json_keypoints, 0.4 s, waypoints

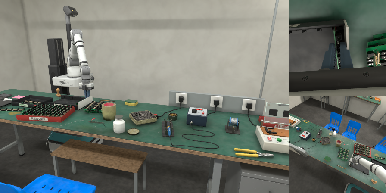R 469 -408 54, 1 -1 -100, 100 1 1, 8. Base. Camera 1426 -1806 569, -30 91 -30, 95 31 0
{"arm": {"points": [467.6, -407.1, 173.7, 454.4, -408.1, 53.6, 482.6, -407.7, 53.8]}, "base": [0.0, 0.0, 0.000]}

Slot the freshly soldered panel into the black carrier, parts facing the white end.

{"arm": {"points": [467.1, -406.6, 172.5, 446.4, -407.4, 52.4, 489.6, -406.8, 52.7]}}
